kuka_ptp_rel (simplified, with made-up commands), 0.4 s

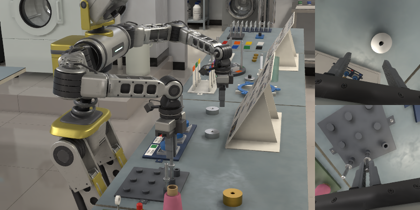R joints 104 72 -112 110 -89 81 -131, 399 -344 932, 0 0 -100, 20 98 0, 9. L joints 82 63 -93 99 -95 81 -131, 441 323 887, 0 0 -100, -21 98 0, 76. Torso joints 413. Base. Camera 768 -1701 1567, -27 91 -32, 96 28 -2

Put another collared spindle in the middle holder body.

R: PTP_REL {A1 3.60, A2 -3.82, A3 4.75, A4 5.39, A5 4.47, A6 6.02, A7 9.04}
R: GRIP(6.2)
L: PTP_REL {A1 -0.01, A2 -0.03, A3 0.00, A4 -0.06, A5 0.01, A6 -0.01, A7 -0.04}
